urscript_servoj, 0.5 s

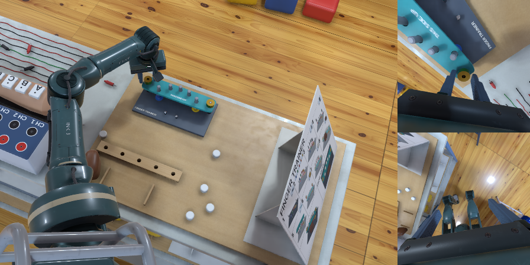R joints 118 37 -87 117 -61 97 -98, 335 -109 328, 0 0 -100, 0 -100 0, 110. L joints 68 87 -82 58 -88 75 56, 327 724 89, 0 10 -99, -100 9 0, 35. Torso joints 353. Base. Camera 150 -115 1217, 21 45 -87, 95 -31 7
servoj([2.0571, 0.6501, -1.5215, 2.0462, -1.0649, 1.6898, -1.7030]) # right
rq_move(0) # right
servoj([1.1856, 1.5230, -1.4316, 1.0081, -1.5413, 1.3007, 0.9776]) # left
rq_move(173) # left
set_torso([0.353])
set_base([0.000, 0.000, 0.0000])

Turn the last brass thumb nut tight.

servoj([2.0542, 0.6512, -1.5236, 2.0499, -1.0684, 1.6864, -1.7020]) # right
servoj([1.2428, 1.4694, -1.4877, 0.9004, -1.4930, 1.3696, 2.0631]) # left
set_torso([0.355])
set_base([0.000, 0.000, 0.0003])
